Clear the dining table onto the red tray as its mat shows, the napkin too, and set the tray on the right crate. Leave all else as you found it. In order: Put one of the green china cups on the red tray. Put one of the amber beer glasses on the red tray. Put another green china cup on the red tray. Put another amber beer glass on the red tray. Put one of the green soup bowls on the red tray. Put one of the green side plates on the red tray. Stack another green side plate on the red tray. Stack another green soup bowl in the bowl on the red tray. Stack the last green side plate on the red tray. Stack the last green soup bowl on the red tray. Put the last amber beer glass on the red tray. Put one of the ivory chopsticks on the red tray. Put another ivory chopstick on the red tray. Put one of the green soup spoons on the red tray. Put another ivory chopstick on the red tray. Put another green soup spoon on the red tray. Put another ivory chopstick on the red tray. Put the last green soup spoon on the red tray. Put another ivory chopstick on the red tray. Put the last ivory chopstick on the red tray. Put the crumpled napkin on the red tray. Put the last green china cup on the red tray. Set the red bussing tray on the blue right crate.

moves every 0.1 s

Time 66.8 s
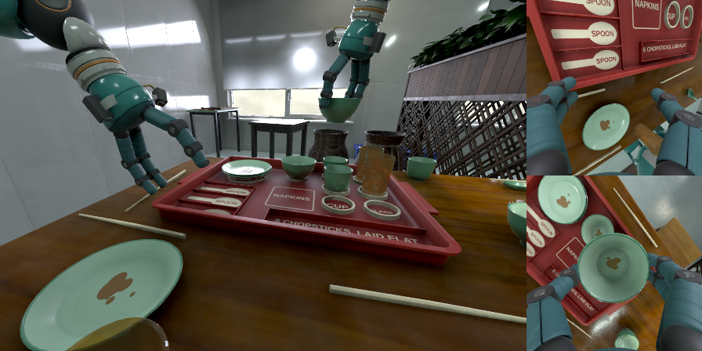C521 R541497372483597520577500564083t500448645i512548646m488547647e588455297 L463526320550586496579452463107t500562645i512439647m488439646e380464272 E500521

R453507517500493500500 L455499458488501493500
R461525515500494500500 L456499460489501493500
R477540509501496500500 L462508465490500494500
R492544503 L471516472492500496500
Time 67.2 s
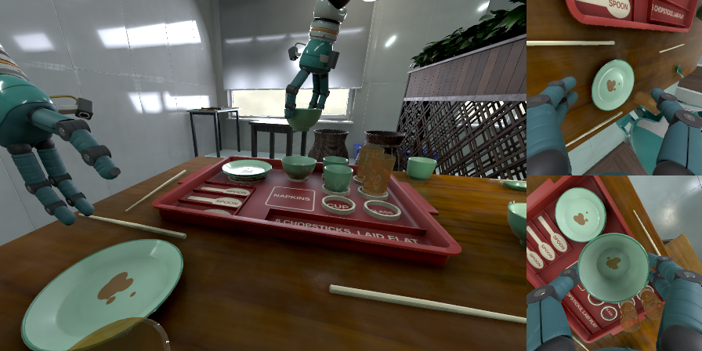C521 R524506378482597518570500571083t500448645i512548646m488547647e570460302 L444527302559579482574439472107t500562645i512439647m488439646e369460254 E500521

R500532501 L484516484495501498500
R500516500 L494511495
R499506500 L499507499
R501504500 L500504500500500500500
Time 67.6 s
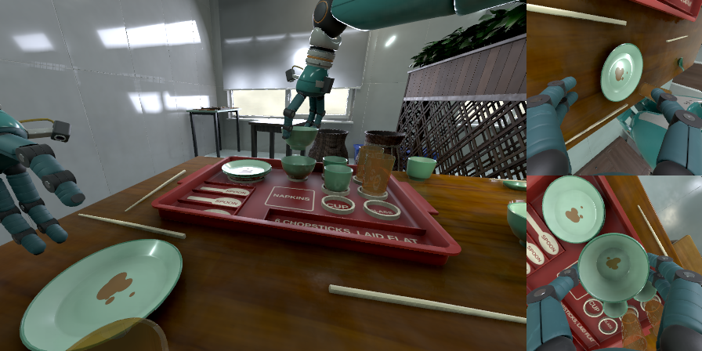C521 R524516378482596519571500571083t500448645i512548646m488547647e571465302 L440532297560577478572436474107t500562645i512439647m488439646e367461251 E500521

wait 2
R500499500
hold
R500500500t500514501i500485499m500487499 Lt500496500i500502500m500504500
R500510499500500499500 L500502500t500488500i500511500m500512500
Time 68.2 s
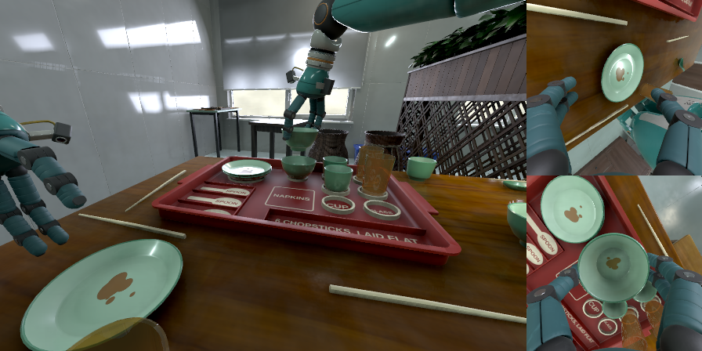C521 R524517379482596519571500571083t500447645i512548646m488547647e571466302 L440532297560577478572436474106t500562645i512439647m488439646e367461251 E500521

R499521499e500507500 L500503500t500488500m500512500
R499526500500500498500e499509499 L500503499t500491500i500511500m500512500
R500525500e499511499 L500503499t500495500i500511500m500512500e501498501
R500521499 L500503499t500496500i500511500m500512500
